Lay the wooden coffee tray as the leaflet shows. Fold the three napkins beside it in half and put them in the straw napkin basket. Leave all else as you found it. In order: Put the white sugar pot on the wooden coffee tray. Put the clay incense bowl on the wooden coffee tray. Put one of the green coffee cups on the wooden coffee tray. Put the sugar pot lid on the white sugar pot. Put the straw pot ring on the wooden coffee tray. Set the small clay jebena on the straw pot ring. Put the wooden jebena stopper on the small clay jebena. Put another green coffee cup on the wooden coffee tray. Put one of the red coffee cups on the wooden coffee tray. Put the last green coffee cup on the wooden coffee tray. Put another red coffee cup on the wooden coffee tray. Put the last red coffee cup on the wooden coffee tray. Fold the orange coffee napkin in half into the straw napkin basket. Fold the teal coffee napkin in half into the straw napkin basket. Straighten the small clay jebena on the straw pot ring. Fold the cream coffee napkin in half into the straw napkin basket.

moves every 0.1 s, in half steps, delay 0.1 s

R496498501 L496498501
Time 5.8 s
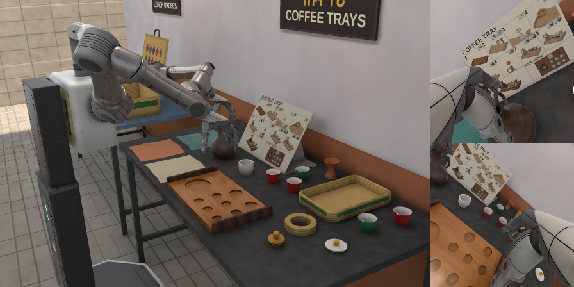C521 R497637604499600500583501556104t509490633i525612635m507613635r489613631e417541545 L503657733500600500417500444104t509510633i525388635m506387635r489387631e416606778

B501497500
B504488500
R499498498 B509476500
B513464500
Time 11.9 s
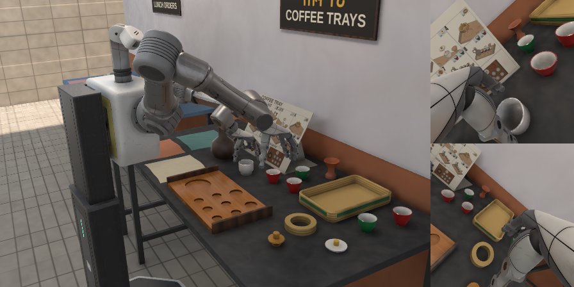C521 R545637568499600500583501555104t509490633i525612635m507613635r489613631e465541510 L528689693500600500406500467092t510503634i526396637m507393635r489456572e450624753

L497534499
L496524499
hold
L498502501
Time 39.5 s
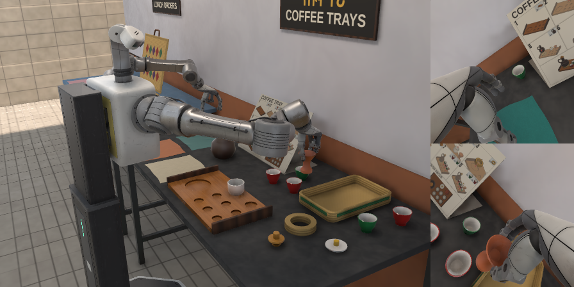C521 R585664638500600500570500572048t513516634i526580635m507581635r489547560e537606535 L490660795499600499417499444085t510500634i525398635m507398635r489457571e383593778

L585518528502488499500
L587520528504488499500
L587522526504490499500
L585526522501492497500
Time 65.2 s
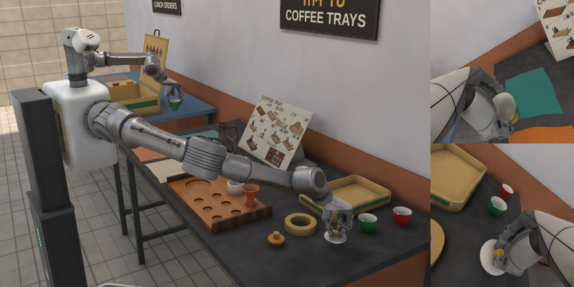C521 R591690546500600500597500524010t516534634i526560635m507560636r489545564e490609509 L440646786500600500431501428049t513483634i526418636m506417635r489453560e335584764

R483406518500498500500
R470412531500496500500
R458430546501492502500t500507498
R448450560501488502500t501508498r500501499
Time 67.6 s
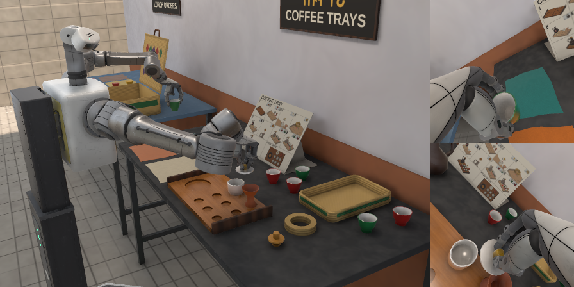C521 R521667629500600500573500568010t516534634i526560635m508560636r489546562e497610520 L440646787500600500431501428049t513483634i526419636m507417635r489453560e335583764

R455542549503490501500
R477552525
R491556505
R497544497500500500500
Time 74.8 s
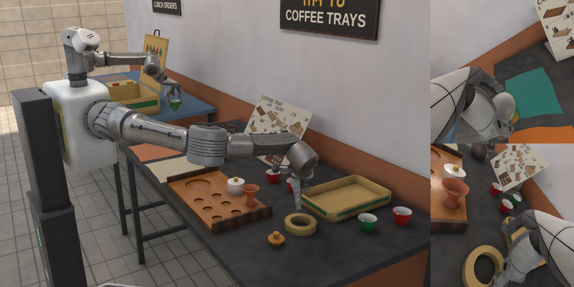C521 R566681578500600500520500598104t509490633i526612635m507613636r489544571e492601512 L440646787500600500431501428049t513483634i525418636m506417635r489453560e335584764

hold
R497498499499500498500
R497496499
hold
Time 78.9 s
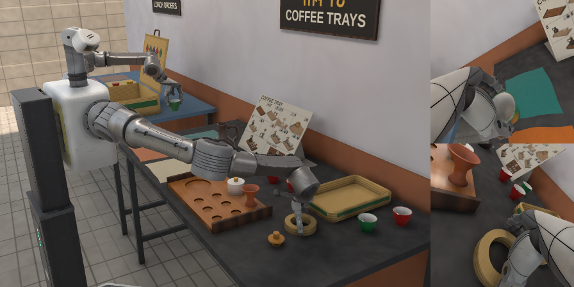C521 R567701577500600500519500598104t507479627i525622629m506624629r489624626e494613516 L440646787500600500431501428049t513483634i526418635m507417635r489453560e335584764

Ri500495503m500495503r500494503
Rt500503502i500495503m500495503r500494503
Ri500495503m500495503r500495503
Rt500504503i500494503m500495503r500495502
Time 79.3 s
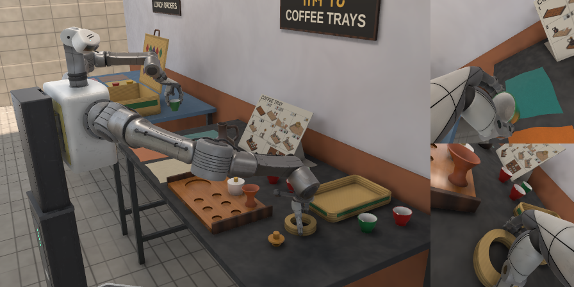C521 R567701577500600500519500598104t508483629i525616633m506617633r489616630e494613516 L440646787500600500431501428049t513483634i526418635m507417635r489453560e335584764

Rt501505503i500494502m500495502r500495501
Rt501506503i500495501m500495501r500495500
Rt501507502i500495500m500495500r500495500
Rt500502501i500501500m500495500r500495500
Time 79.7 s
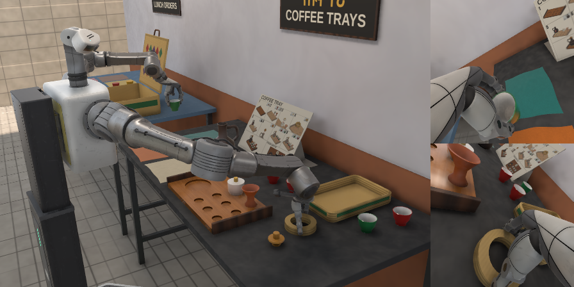C521 R567701577500600500519500598104t508487632i525609636m506611635r489610631e494613516 L440646787500600500431501428049t513483634i526418635m507417635r489453560e335584764

Rt500504501i500499500m500499500r500496500
Rt500509502i500496501m500498500
Rt500514504i500493502m500497501
Rt500513503i500496501m500496501
Rt500512503i499495501r500497501
Rt500512503
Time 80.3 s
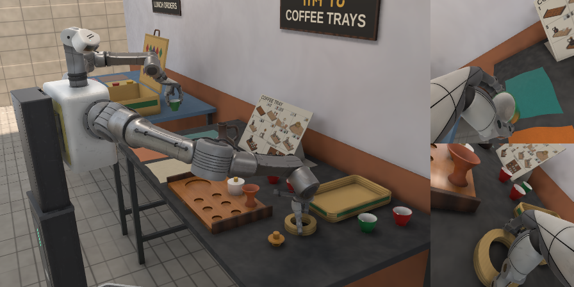C521 R567701577500600500519500598104t509489633i525609636m506611635r489607631e494613516 L440646787500600500431501428049t513483634i526418635m507417635r489453560e335584764

Rt500511502
Rt499511503r500498500
Rt499511503
Rt499511503
R497490499t499512503i500496501
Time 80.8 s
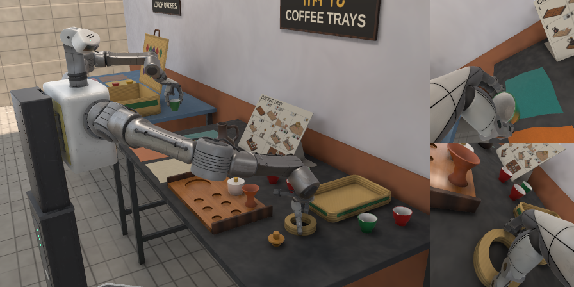C521 R567701577500600500519500598104t508488632i525608636m506610635r489607631e494613516 L440646787500600500431501428049t513483634i526418635m507417635r489453560e335584764

R498476501t499512503r500497501
R498454501t499512503
R496434499t499512503
R496418499t499511502r500498500
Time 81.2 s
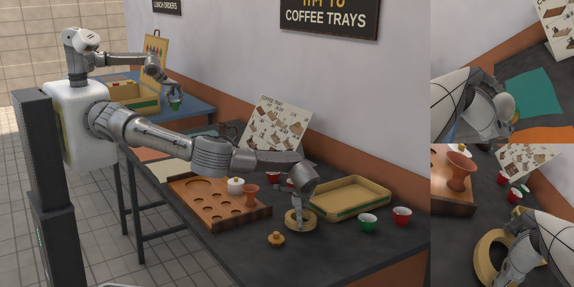C521 R567695578500600500519500598104t509489633i525608636m506611635r489607631e494610515 L440646787500600500431500428049t513483634i526418635m507417635r489453560e335584764

R495408504t499511502
R483406512t499511502
R468414525500502500500t499511502i499495501
R450434540t499511502r500497501
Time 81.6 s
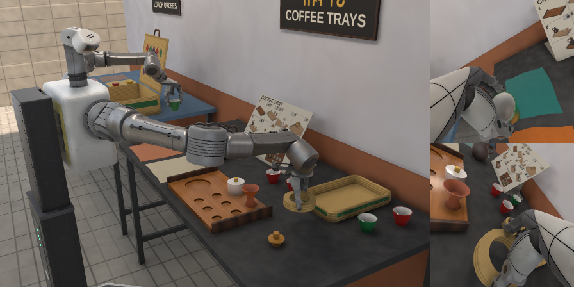C521 R564677579500600500519500598104t509489633i525608636m506611635r489607631e492601511 L440646787500600500431500428049t513483634i526418635m507417635r489453560e335584764

R435460551501504502500t499510502e485462488
R426480556501504502500t498510502e489470491
R424490562502504499500t498510502r500498500
R424496562502504499500t498511502
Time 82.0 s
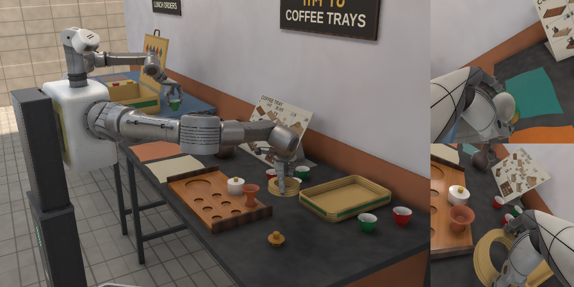C521 R551669590500600499522501598104t509489632i525608636m506610635r489607632e488592508 L440646787500600500431500428049t513483634i526418635m507417635r489453560e335584764

R423500560t498511503
R421500560501504502500t498511502
R422500562t498511502
R424498562502504499500t498511502
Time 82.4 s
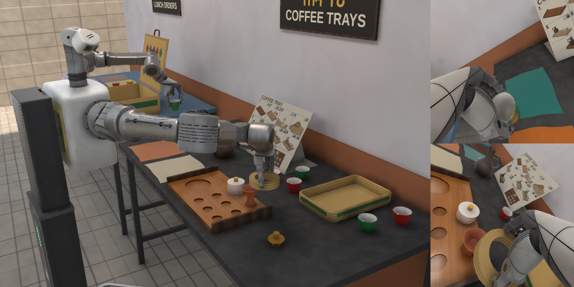C521 R535669603500600499525501597104t509489633i525608636m506611635r489607631e487590507 L440646787500600500431500428049t513483634i526418635m507417635r489453560e335584764

R426500561502504499500t498511502
R424500562503504501500t498511502
R424500562501504502500t497511502r501498500
R424498562500504500500t497510502 Lt503490499m499505499
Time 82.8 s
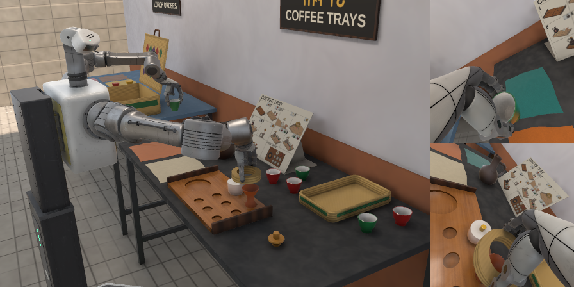C521 R519669617500600500527500596104t509489632i525608636m506610635r489607631e489595509 L440646787500600500431500428049t513483634i526418635m507417635r489453560e335584764

R424498562502504499500t497510502e529552537
R425498559503504501500t497510502r500497501e529554543
R423498560503504501500t497511502e532558552
R437498551t497511502m501496500
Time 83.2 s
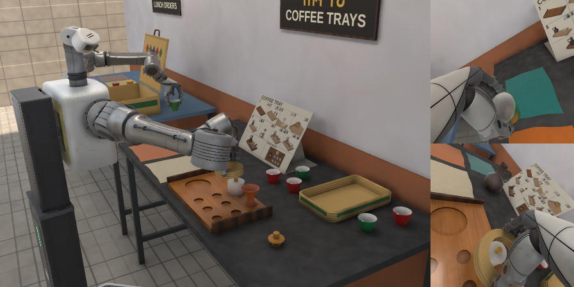C521 R504669630500600500531500595104t509489632i525608636m506610635r489607631e495606516 L440646787500600500431500428049t513483634i526418635m506417635r489453560e335583764

R456500534500502500500t497511502r500499500
R470498525t497511502e525476536
R477500518t497511502e531406542
R480498515502500499500t497510502r501498500e529380547
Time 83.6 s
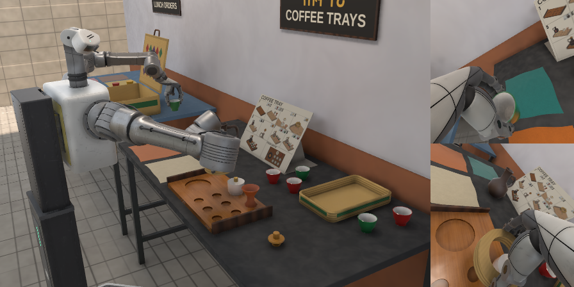C521 R495669638500600500532500595104t509489632i525608636m507610635r489607631e500611525 L440646787500600500431501428049t513483634i526418635m506417635r489453560e335584764

R480498511t497510502e520394548
R479498511501502502500t497510502e517422549
R468498519t497511502e519432563
R449502538501502502500t497511502e526426607
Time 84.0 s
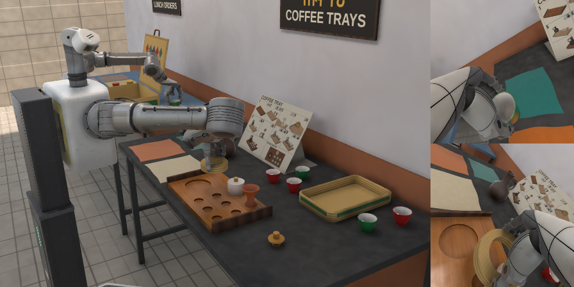C521 R490669641500600501533499594104t509489632i525608636m507610635r490607631e505590534 L440646787500600500431500428049t513483634i526418635m506417635r489453560e335584764

R435510551500504500500t497511502e530440633
R432526555t497510502e528484634
R441546549498502501500t497510502r500497501e524540610
R458568537t497510502e520574584
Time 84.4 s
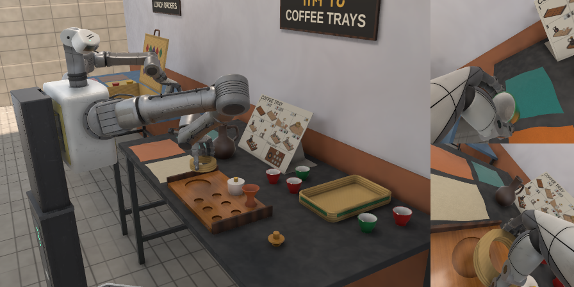C521 R478673652500600500535500594104t509489632i525608636m507610635r490607631e511580558 L440646787500600500431500428049t513483634i526418635m506417635r489453560e335584764

R474580523501502502500t497511502i500496501r500498500e513582559
R485574511t497511502r500499500e506572538
R490562508t497511502
R493546504t497510502i499495501r500498500
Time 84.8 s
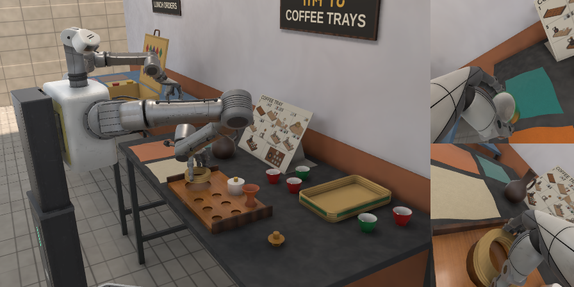C521 R472689657500600500536500593104t509489632i526608636m507610635r489607631e514595572 L440646787500600500431501428049t513483634i526418635m506417635r489453560e335584764

R496528501t497510502
R497512499t497510502
Rt497510502r500497501
Rt497511502
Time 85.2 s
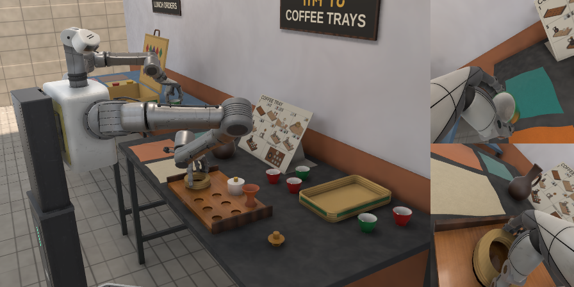C521 R472694658500600500536500593104t509489632i525608636m507610635r489607631e514602574 L440646787501600500431500428049t513483634i526418635m506417635r489453560e335584764

Rt497511502
Rt497511502m499496500r500499500
Rt497510502
R501500497t497510502
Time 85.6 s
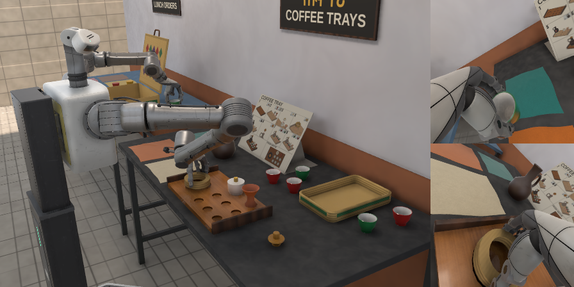C521 R472694658500600500536500593104t509489632i525608636m506610635r489607631e514602574 L440646787501600500431500428049t513483634i526418635m506417635r489453560e335584764

Rt497510502i500496501m500496501r500498500
R501498496t497511502
Rt497511502
Rt496510502
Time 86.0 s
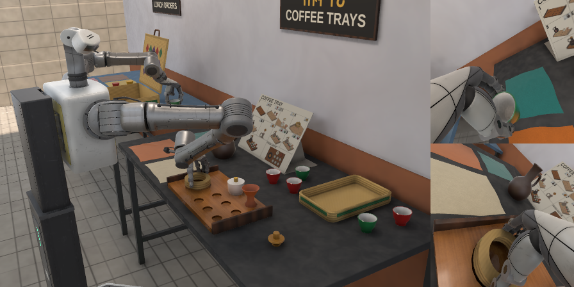C521 R472694658500600500536500593104t509489632i525608636m506610635r489607631e514602574 L440646787501600500431500428049t513483634i526418635m506417635r489453560e335584764

Rt496510502r501497501
R499500498501500496500t496510502
R499502498499500490500t496510502
R499506498t496511502i499496501r500499500
R499508498t496511502
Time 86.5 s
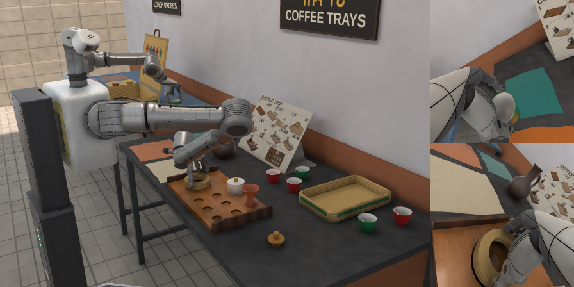C521 R472695658504600500536499593104t509489632i525608636m506610635r490607632e514603575 L440646787501600500431500428049t513483634i526418635m506417635r489453560e335584764

R499508498t496511502
R499508496t496510502
R499508496t496510502
R499510498t496510502
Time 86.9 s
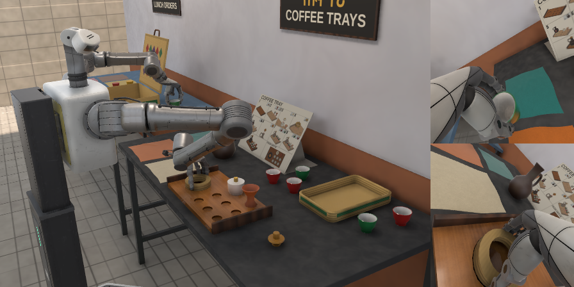C521 R472697658504600499536499593104t509489632i525608636m506610636r489607631e514604576 L440646787501600500431500428049t513483634i526418635m506417635r489453560e335584764

R499508498t496510502
R499508498t496510502
Rt496510502
R499496496t496511502
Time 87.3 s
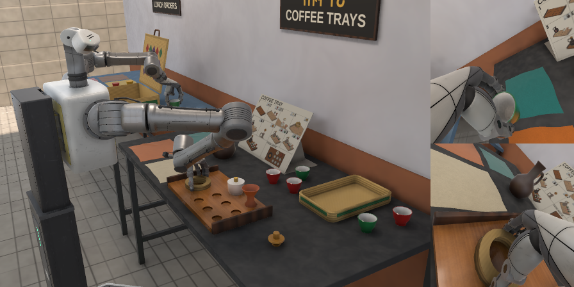C521 R472699658504600499536499593104t509488632i525608636m506610636r489607631e514606576 L440646787501600500431500428049t513483634i526418635m506417635r489453560e335584764

Rt496511502
Rt496510502
Rt496510502i500495501
Rt496510502
Rt496510502
Rt498506501i500498500m500498500
Rt500501500i500499500m500499500r500499500
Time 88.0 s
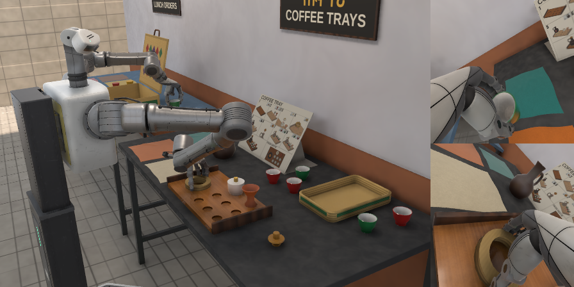C521 R472698658504600499536499593104t509489632i525608636m506610636r489607631e514606575 L440646787501600500431500428049t513483634i526418635m506417635r489453560e335584764

Rt500499500i500501500m500501500r500501500
R499500498
Ri500502500m500502500r500502500
Rt500499500r500502500
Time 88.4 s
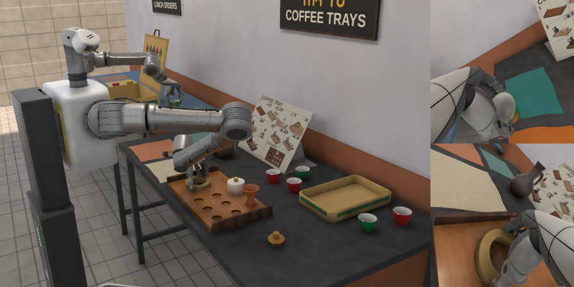C521 R472698658504600499536499593104t508486632i526609635m506611635r489608631e514606575 L440646787501600500431500428049t513483634i526418635m506417635r489453560e335584764

R499498498t500497498i500504499m500504498r500504500
Rt499494496i499508496m500507496r500510497
Rt499493496i499510495m500510495r500512495
Rt500496497m500506496
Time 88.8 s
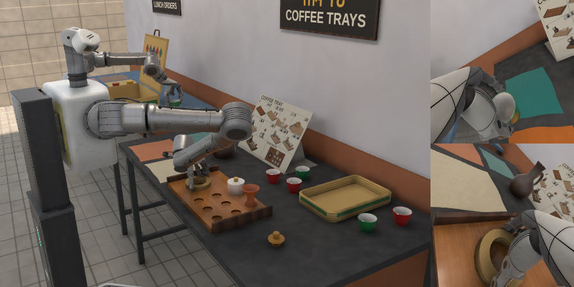C521 R472698658504600499536499593104t508482629i525615633m506617633r489616630e514606576 L440646787501600500431500428049t513483634i526418635m506417635r489453560e335584764

Rt500498499m500503498r499504497
Ri500502499
hold
Rt500501499
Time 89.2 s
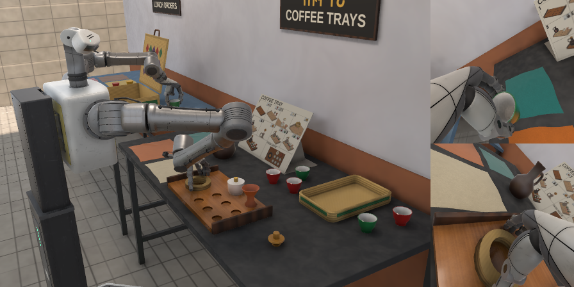C521 R472698658504600499536499593104t508480628i525621630m506622630r489622626e514606576 L440646787501600500431500428049t513483634i526418635m506417635r489453560e335584764

hold
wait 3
R499484498t500503502i500496503m500498502r500498502
R499466498t500505503i500493504m500496503r500496503
R499444496i500492504m500495503r500496503
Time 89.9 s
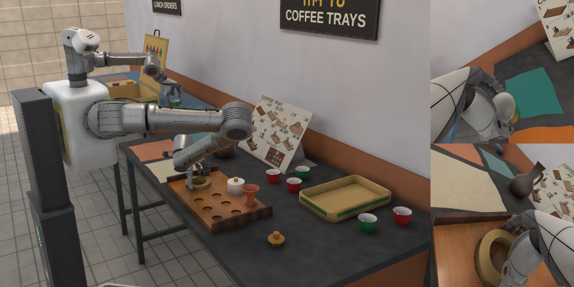C521 R472697658504600499536499593104t508481628i525621630m506621630r488622626e514605575 L440646787501600500431500428049t513483634i526418635m506417635r489453560e335584764

R499430498t501505503i500493503m500494503r500494503e503434495
R501418504m500495502r500494503
R504412513500498500500t500504502m500496502
R510414528500494500500t500503501i500498501m500499501
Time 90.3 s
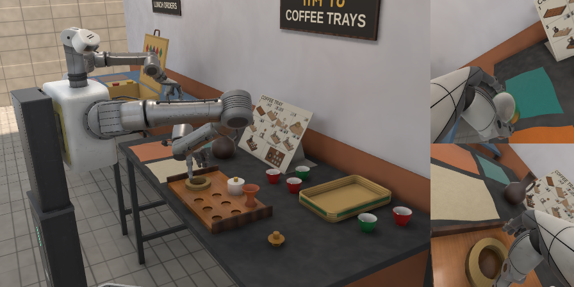C521 R472684658504600500536499593104t508487632i525613635m506615634r489615630e514593574 L440646787501600500431500428049t513483634i526418635m506417635r489453560e335584764

R517424543498492501500t500507501i500496501m500498500e487414519
R524436557499490503500t500501500i501500500m501500500e483420531
R527444569501488502500i500502499m500499500e482432535
R528448571501486502500t500498500i500503499
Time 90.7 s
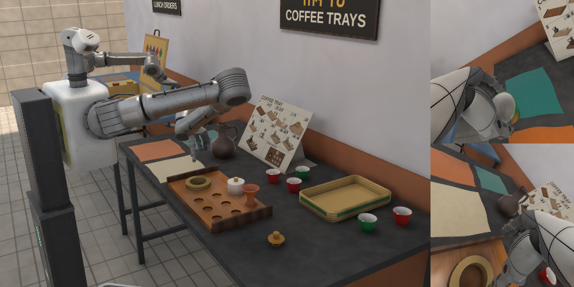C521 R476668667503600499531500595102t509493633i525609636m506612635r489613632e511576577 L440646787501600500431501428049t513483634i526418635m506417635r489453560e335584764

R528448571501486502500t500499500
R528450571503488501500
R529452573503488501500
R529454573501488502500e469448559
